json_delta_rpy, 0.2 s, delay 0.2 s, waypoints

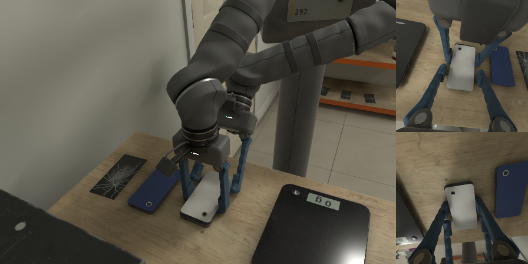R 615 -317 16, 0 0 -100, -41 -91 0, 67. L 570 -297 23, 65 -29 -71, -40 -91 0, 81. Camera 1061 -263 508, -81 -10 -58, -7 99 -7

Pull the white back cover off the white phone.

{"right": {"rotation": {"roll": 0.1, "pitch": -0.3, "yaw": -0.3}, "grip": 0.46}, "left": {"position": {"x": -0.7, "y": 0.1, "z": 0.9}, "rotation": {"roll": 0.1, "pitch": 0.1, "yaw": 0.0}, "grip": 0.59}}
